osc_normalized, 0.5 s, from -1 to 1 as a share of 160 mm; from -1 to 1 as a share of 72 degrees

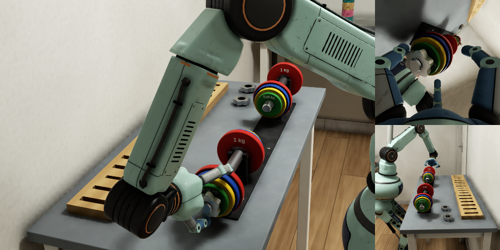R 320 139 105, -7 -92 -39, 17 -40 90, 110, tips 0 -68 146, 52 30 146, -52 30 146. Base. Camera 1 927 635, 36 -83 -42, -93 -37 -6

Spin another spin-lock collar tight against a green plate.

[0.035, -0.010, 0.315, 0.000, 0.000, 0.000, -0.45, 0.000, 0.043, 0.004, 0.000, 0.000, 0.000, 0.000, 0.000, 0.000, 0.000, 0.000, 0.000]
